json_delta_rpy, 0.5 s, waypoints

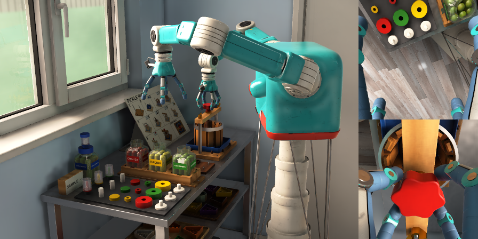R 316 -379 213, 0 0 -100, 43 -90 0, 48, tips 0 -31 122, 32 0 122, 0 31 122, -33 0 122. L 479 104 369, 0 0 -100, 0 -100 0, 126, tips 0 73 123, 73 0 123, 0 -73 123, -73 0 123. Base. Camera 346 1711 732, 5 -96 -27, -100 -5 -1

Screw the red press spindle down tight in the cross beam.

{"right": {"position": {"x": 4.5, "y": 10.2, "z": 40.0}, "rotation": {"roll": 0.0, "pitch": 0.0, "yaw": -0.2}, "grip": 0.70, "thumb": {"thumb_x": 0.0, "thumb_y": -21.3, "thumb_z": 1.0}, "index": {"index_x": 21.7, "index_y": 0.0, "index_z": 0.4}, "middle": {"middle_x": 0.0, "middle_y": 23.7, "middle_z": 0.8}, "ring": {"ring_x": -21.8, "ring_y": 0.0, "ring_z": 0.1}}, "left": {"position": {"x": 0.0, "y": -0.1, "z": 0.0}, "rotation": {"roll": 0.0, "pitch": 0.1, "yaw": 0.0}}, "base": {"forward": -0.4, "left": 0.0, "turn_left": 0.0}}
